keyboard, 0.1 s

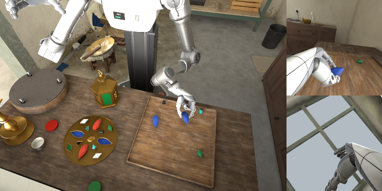R -302 215 507, 43 13 -89, -85 -28 -45, 104, tips 9 -10 133, 25 112 135, 7 113 135, -11 113 131. L 202 753 481, -3 74 -67, -100 -1 3, 15, tips 15 -28 134, 16 -71 135, 7 -47 73, -11 -44 64. Base. Camera 806, -2 77 63, 100 2 0

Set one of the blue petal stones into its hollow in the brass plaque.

L> a20 r7 s4 k2 e5 x15 thumb 1 -2 0 index 0 2 -1
